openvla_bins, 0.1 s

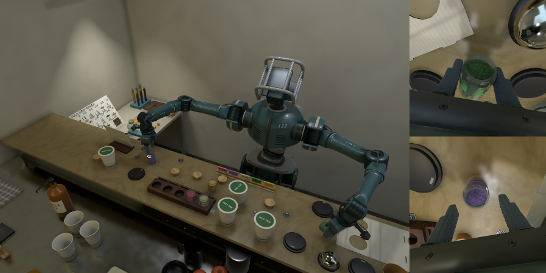R -311 74 1567, 3 81 58, 13 -58 80, 64. L 530 402 1146, -8 66 74, -89 28 -35, 47. Base. Camera 1063, -2 -81 -58

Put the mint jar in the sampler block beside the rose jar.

128 128 128 128 128 128 148 128 126 129 115 132 123 87 128 128 128
